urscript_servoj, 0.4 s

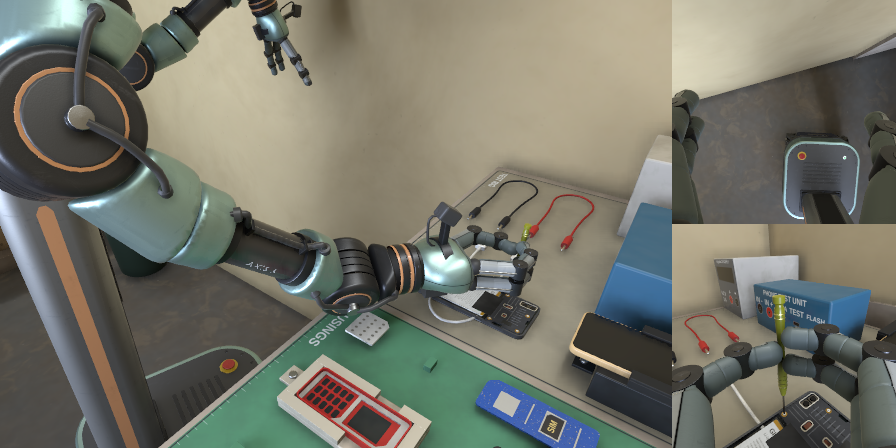R joints -36 27 88 57 41 66, 381 -479 79, 94 -34 -1, -33 -94 2, 0, tips 0 -10 130, 12 6 131, -12 6 131. L joints -4 2 129 1 -103 91, 439 242 161, 37 0 -93, 0 -100 0, 126, tips 0 75 145, 12 -74 147, -12 -74 147. Torso joints 794. Base. Camera -75 -741 398, 47 72 -51, 84 -55 0
servoj([-0.6274, 0.4679, 1.5411, 0.9865, 0.7148, 1.1588]) # right
rq_move(255) # right
set_thumb([0.000, -0.010, 0.130]) # right
set_index([0.012, 0.006, 0.131]) # right
set_middle([-0.012, 0.006, 0.131]) # right
servoj([-0.0727, 0.0271, 2.2565, 0.0219, -1.8023, 1.5870]) # left
rq_move(0) # left
set_thumb([0.000, 0.075, 0.145]) # left
set_index([0.012, -0.074, 0.147]) # left
set_middle([-0.012, -0.074, 0.147]) # left
set_torso([0.794])
set_base([0.000, 0.000, 0.0000])

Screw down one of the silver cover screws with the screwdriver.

servoj([-0.5230, 0.2569, 1.5830, 1.3240, 0.8483, 0.6838]) # right
set_thumb([0.000, 0.009, 0.115]) # right
set_index([0.012, -0.009, 0.122]) # right
set_middle([-0.012, -0.011, 0.118]) # right
set_base([0.000, 0.000, 0.0003])
